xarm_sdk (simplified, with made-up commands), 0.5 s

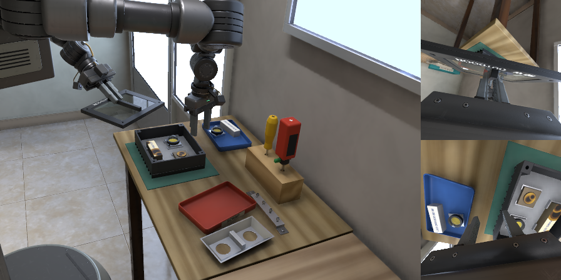R 530 -266 73, 1 1 -100, -99 -12 -1, 52. L 390 -9 122, 21 -79 -58, 96 27 -1, 11. Base. Camera -219 -1026 658, 63 59 -50, 71 -70 6
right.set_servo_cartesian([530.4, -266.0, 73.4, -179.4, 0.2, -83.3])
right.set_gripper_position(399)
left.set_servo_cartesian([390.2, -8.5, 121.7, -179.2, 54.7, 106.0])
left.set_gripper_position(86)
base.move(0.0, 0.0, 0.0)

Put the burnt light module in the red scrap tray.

right.set_servo_cartesian([460.3, -283.1, 81.8, -180.3, 0.3, -103.7])
left.set_servo_cartesian([389.9, -8.2, 122.7, -179.3, 55.0, 106.0])
left.set_gripper_position(0)
base.move(0.2, 0.0, 0.0)
